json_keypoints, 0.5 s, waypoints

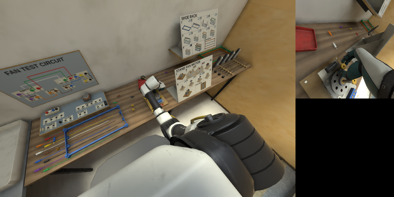R 488 -372 892, 0 1 -100, 39 -92 -1, 23, tips 15 28 124, 24 66 126, 6 66 125, -10 40 60, -21 40 54. Base. Head -29 55. Camera 54 -37 1553, 50 -28 -82, -49 -87 0
{"arm": {"points": [487.6, -373.6, 1012.4, 479.7, -352.6, 892.6, 496.3, -392.0, 892.2], "thumb": [15.4, 28.3, 124.3], "index": [24.0, 66.0, 125.5], "middle": [6.3, 66.0, 125.3], "ring": [-9.5, 39.5, 59.8], "little": [-21.2, 39.7, 53.9]}, "base": [0.0, 0.0, 0.000], "head": [-0.507, 0.958]}

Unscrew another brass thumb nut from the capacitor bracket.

{"arm": {"points": [490.4, -372.4, 1013.2, 498.2, -352.4, 893.2, 481.5, -392.6, 893.3], "thumb": [15.4, 27.6, 124.3], "ring": [-9.5, 40.4, 65.5], "little": [-20.6, 38.8, 58.9]}, "base": [-0.2, 0.1, 0.000]}
